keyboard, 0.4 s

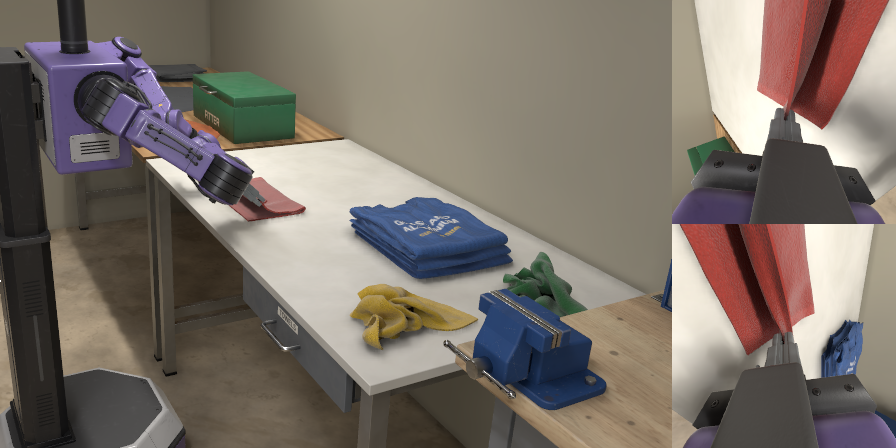R -175 691 1885, 63 70 33, 62 -71 33, 4. L -305 689 2125, 62 70 35, -62 71 -33, 3. Base. Camera 1546, 2 37 93, 100 -5 0

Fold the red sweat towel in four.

R> a13 f17 s8 i3 l5 x4 L> a13 f16 s8 i3 l5 x1
